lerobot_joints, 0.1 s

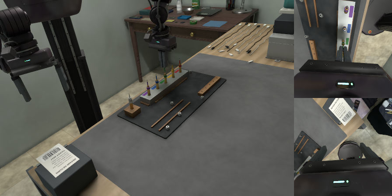R joints 10 -4 -24 113 2 -113 32, 460 -53 220, 16 7 -99, -16 -98 -10, 110. L joints 39 94 -70 123 -61 -14 -123, 289 390 124, 0 0 -100, -86 -51 0, 2. Torso joints 837. Base. Camera 1133 91 539, -82 20 -54, 31 94 -13
{"right_j1.pos": 10.1, "right_j2.pos": -3.6, "right_j3.pos": -24.1, "right_j4.pos": 112.6, "right_j5.pos": 2.2, "right_j6.pos": -113.2, "right_j7.pos": 32.2, "right_grip.pos": 100, "left_j1.pos": 38.9, "left_j2.pos": 94.2, "left_j3.pos": -70.1, "left_j4.pos": 123.1, "left_j5.pos": -61.3, "left_j6.pos": -13.7, "left_j7.pos": -123.3, "left_grip.pos": 2, "t1.pos": 836.9, "forward.pos": 0.0, "left.pos": 0.0, "turn_left.pos": 0.0}

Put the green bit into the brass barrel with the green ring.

{"right_j1.pos": 10.1, "right_j2.pos": -3.6, "right_j3.pos": -24.1, "right_j4.pos": 112.6, "right_j5.pos": 2.2, "right_j6.pos": -113.2, "right_j7.pos": 32.2, "right_grip.pos": 100, "left_j1.pos": 38.4, "left_j2.pos": 93.8, "left_j3.pos": -70.5, "left_j4.pos": 122.6, "left_j5.pos": -60.5, "left_j6.pos": -14.1, "left_j7.pos": -123.8, "left_grip.pos": 0, "t1.pos": 836.9, "forward.pos": 0.1, "left.pos": -0.1, "turn_left.pos": 0.0}
